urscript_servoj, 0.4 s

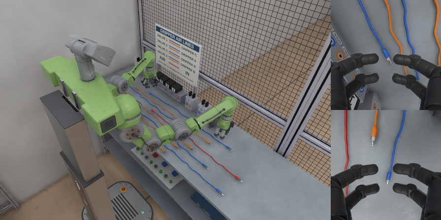R joints 17 31 44 35 123 144 94, 617 -356 96, 0 0 -100, 98 21 0, 21, tips 18 -19 130, 18 19 131, -18 19 131, -18 -19 131. L joints 12 22 61 23 50 -135 17, 610 313 85, 0 0 -100, -93 36 0, 21, tips 18 18 130, 18 -19 131, -18 -19 131, -18 19 131. Torso joints 719. Base. Camera -300 -864 1217, 49 54 -68, 75 -67 1
servoj([0.2892, 0.5496, 0.7680, 0.6166, 2.1470, 2.5154, 1.6409]) # right
rq_move(212) # right
set_thumb([0.018, -0.019, 0.130]) # right
set_index([0.018, 0.019, 0.131]) # right
set_middle([-0.018, 0.019, 0.131]) # right
set_ring([-0.018, -0.019, 0.131]) # right
servoj([0.2154, 0.3903, 1.0656, 0.4041, 0.8801, -2.3582, 0.3013]) # left
rq_move(212) # left
set_thumb([0.018, 0.018, 0.130]) # left
set_index([0.018, -0.019, 0.131]) # left
set_middle([-0.018, -0.019, 0.131]) # left
set_ring([-0.018, 0.019, 0.131]) # left
set_torso([0.719])
set_base([0.000, 0.000, 0.0000])

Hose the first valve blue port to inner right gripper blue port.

servoj([0.3226, 0.6985, 0.5945, 0.6087, 2.1958, 2.4477, 1.8286]) # right
set_thumb([0.018, -0.018, 0.129]) # right
servoj([0.2028, 0.4018, 1.1235, 0.3207, 0.8629, -2.3333, 0.5792]) # left
set_base([0.000, 0.000, -0.0003])
